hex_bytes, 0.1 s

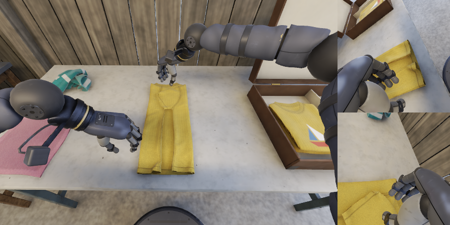R -8 361 498, 0 100 0, -76 0 64, 30, tips 15 24 124, 21 69 125, 4 70 125, -12 70 122, -28 72 109. L -128 372 189, 1 100 0, -99 1 -17, 30, tips 15 -24 124, 21 -69 125, 4 -70 125, -13 -70 121, -27 -72 109. Base. Head 0 49. Camera 483, 0 75 66, 100 0 0

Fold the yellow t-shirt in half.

7DD7D98027FD80183EA1A8007CB8008008418008008337FF80083F8007FF83280076A7DF8008068017AB9FC8028378017FE7C28038007BF8007FC7BD8047FF7C1800800800800800800
